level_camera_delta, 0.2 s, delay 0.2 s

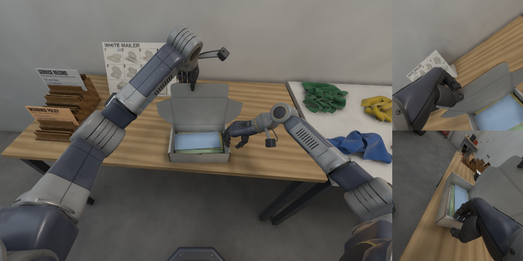R 153 571 417, -8 100 3, -96 -8 27, 22, tips 15 28 124, 21 66 126, 4 65 124, -13 66 122, -28 69 109. L -13 371 549, 0 100 6, 0 6 -100, 0, tips 15 -37 125, 21 -52 126, 4 -52 126, -12 -53 122, -28 -53 109. Base. Head 0 49. Camera 1439, 0 75 66, 100 0 0

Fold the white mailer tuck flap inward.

R501505499499500499502t500500500i500500500m500503503r500500500l500500500 L499508488546499501500t502483493i499507496m500503497r500503499l502503500 B500500500
